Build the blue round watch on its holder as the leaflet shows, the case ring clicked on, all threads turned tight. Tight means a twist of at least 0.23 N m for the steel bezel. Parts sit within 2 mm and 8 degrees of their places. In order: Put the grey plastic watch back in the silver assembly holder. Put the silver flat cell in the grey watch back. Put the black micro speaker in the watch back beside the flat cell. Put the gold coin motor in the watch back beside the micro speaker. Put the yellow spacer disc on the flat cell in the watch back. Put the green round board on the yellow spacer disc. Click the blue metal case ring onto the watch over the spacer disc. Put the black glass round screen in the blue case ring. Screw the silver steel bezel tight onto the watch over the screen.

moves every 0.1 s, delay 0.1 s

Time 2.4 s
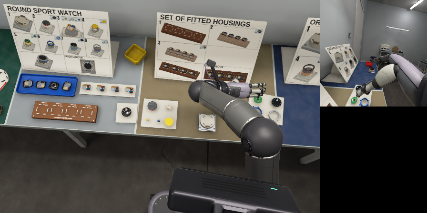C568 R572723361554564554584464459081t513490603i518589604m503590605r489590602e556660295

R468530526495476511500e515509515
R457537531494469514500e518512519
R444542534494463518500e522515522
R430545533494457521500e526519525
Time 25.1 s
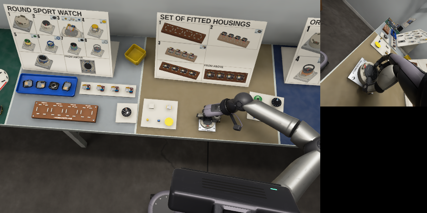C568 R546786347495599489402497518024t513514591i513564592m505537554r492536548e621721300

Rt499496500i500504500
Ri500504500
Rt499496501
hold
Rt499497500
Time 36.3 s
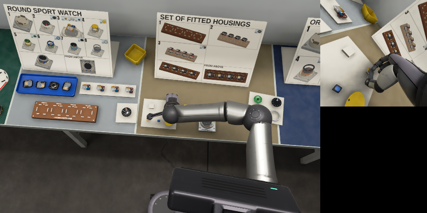C568 R507788364500600500509500600005t515525591i515549592m505538555r492536548e574715325

R499500499t500498500i500502500
Rt500496500i500504500
Rt500494500i499507500m500500501r500500501
Ri499508500m500499504r500499504
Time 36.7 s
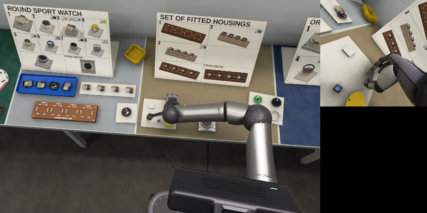C568 R507788364500600500509500600012t515521590i515553592m505538555r492536548e574715325

Rt500499500i499506499m500499506r500498505
Rm500499505r500498505
Rm500500504
Rr500500502
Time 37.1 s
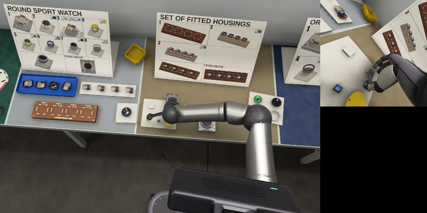C568 R507788364500600500509500600015t515520590i514559591m505536561r492534554e573715325

hold
Rr500500501
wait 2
R500496500
R500493500t499496500i499504500
R501488499500498500500t498489501i498512501
R503486498500496500500i499511501
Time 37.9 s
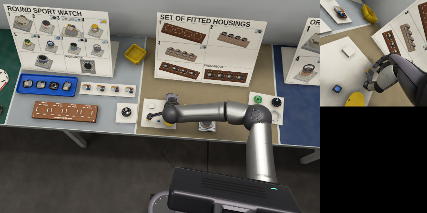C568 R507787364500600500509500600019t514518591i514561592m505537562r492534555e574715325

R508485495499490500500t499492501
R513486493498483501500e529492495
R519487490498477501500
R524488489498474501500
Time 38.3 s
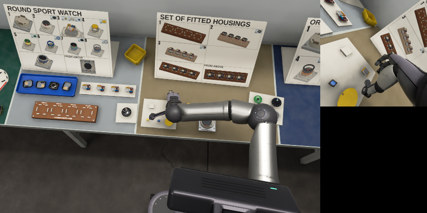C568 R509783363500600499498501600033t513508592i513570592m505537562r492534555e581712323

R528489487498473501500
R531490485497472502500
R533492483497472502500
R535492483497472502500
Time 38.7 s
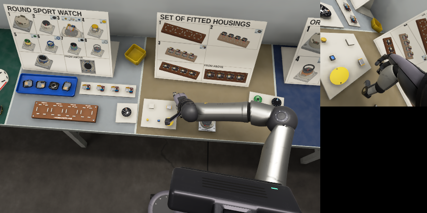C568 R518780359500600496470503595033t513508592i513571592m505537562r492534555e596708318

R535493483498472502500e547496472
R535494483498472502500
R534495484498472503500
R533496484498472503500
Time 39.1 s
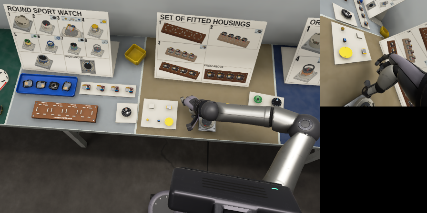C568 R529778354499600494443505582033t513508592i513571592m505537562r492534555e610707310

R531497486498473503500
R528499487498473503500
R524500489498472503500
R521501490498472504500
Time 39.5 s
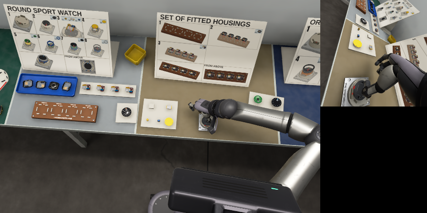C568 R539777349498600491422504563033t513508592i513571592m505537562r492534555e618707302

R517503492498472504500
R513504493499472504500
R509505495499474504500e504520498
R505504497499478503500
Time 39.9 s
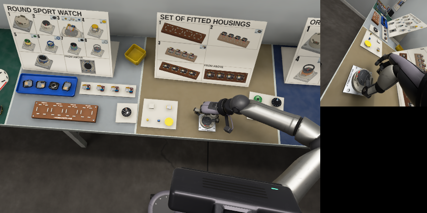C568 R544778347497599488407502538033t513508592i513571592m505537562r492534555e621711300

R502503498499485502500
hold
hold
hold
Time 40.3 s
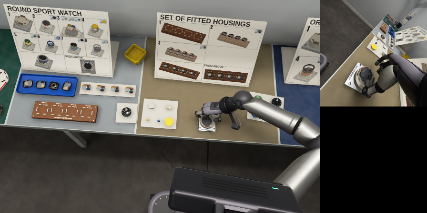C568 R545779346497599487403500522033t513508592i513571592m505537562r492534555e620714301

hold
hold
R500504499
R500509499
R500512499
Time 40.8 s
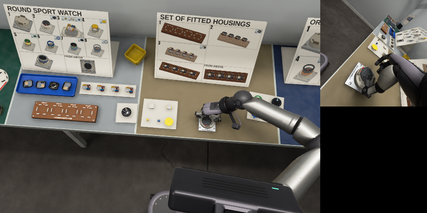C568 R545780346497599487402500522033t513508592i513571592m505537562r492534555e620715301

R499513499
R499511499
R499509499
R499506500
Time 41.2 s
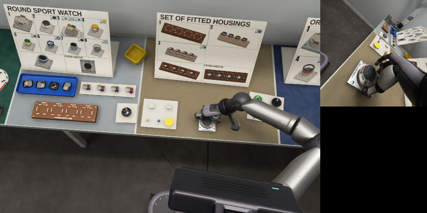C568 R545784346497599487402500522033t513508592i513571592m505537562r492534555e620716301

hold
hold
R499500499t500504499i500496499
Rt500505499i500495499
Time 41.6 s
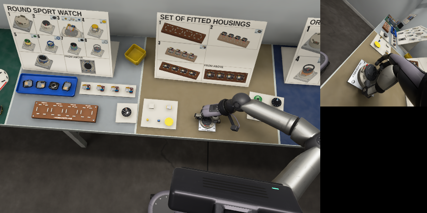C568 R545785346497599487402500522032t513509592i513570592m505537562r492534555e619716301

hold
Rt501505499i501495500
Rt501505500i501495500
Ri501495500
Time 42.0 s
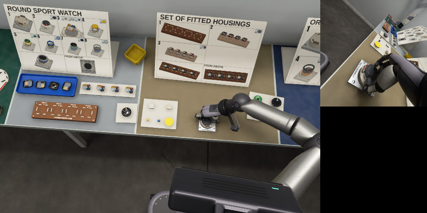C568 R545785346497599487402500522024t513514591i514564592m505537562r492534555e620716301

Rt500499500i500499500
Rt500502499i500497499m500500498r500500498
Rt500503499m500500497
Rt500505499i500496499r500500497
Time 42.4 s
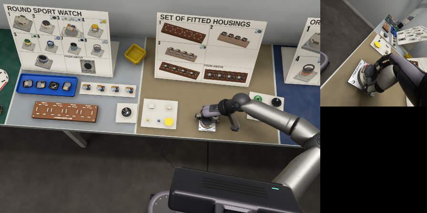C568 R545785346497599487402500522023t513514591i514563591m505537560r492534554e620716301

Rm500500497
Rr500500498
Ri501495499m500500497r500500498
Rr500500498
hold
R499499499m500500498r500501498
R499497499
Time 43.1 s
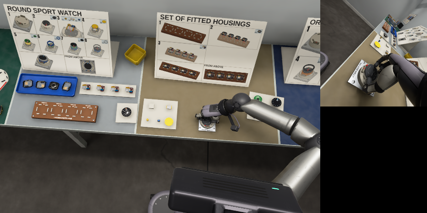C568 R545785346497599487402500522023t513514591i514563592m505537556r492534550e620716301

R499495499501499500500
R500493500503495500500
R501494501505489500500
R502495501508483500500
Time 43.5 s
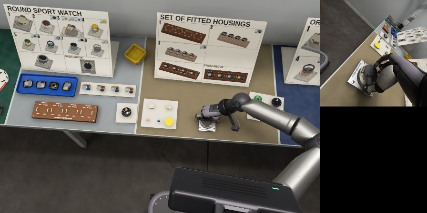C568 R545783346498599489402500518023t513514591i514563592m506537554r492535549e620716301

R502497501509480500500
R502498501509479500500
R501498500507482499500
R501499500505487499500
